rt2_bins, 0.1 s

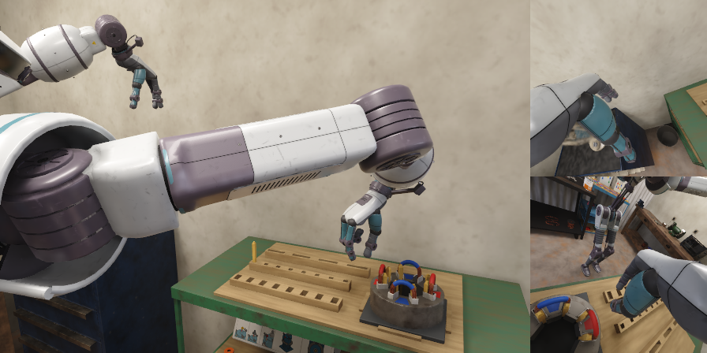R 624 -560 176, -3 1 -100, -58 81 3, 13, tips 21 34 153, 23 81 155, 9 54 91. L 772 181 591, 0 0 -100, -100 0 0, 119, tips 21 14 152, 30 -130 154, 6 -130 154. Base. Camera -310 -597 582, 93 30 -20, 30 -95 -3

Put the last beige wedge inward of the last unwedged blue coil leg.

0 137 149 126 127 128 114 227 128 128 128 128 128 128 128 128 128 128 128 128 128 128 128 0 128 128 128 128 128 128 128 128 128 128 128 128
